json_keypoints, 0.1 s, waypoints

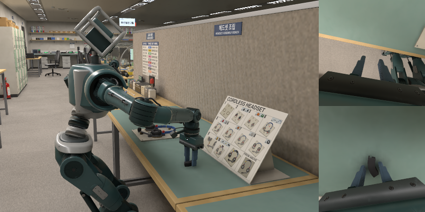R 383 -376 17, 0 0 -100, -26 96 0, 37. L 202 449 182, 0 0 -100, -1 -100 0, 37. Base. Camera -121 -1472 517, 30 93 -21, 95 -31 0
{"right": {"points": [383.0, -375.9, 137.0, 390.2, -403.2, 16.9, 375.2, -348.3, 17.1]}, "left": {"points": [201.4, 448.9, 302.1, 201.5, 420.1, 182.1, 201.8, 477.4, 182.1]}, "base": [0.0, 0.0, 0.000]}

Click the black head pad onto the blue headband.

{"right": {"points": [382.7, -376.0, 137.7, 386.2, -389.7, 17.6, 378.9, -361.7, 17.7]}, "left": {"points": [201.8, 448.0, 301.5, 201.7, 419.2, 181.5, 203.0, 476.6, 181.5]}, "base": [-0.9, 0.8, 0.000]}
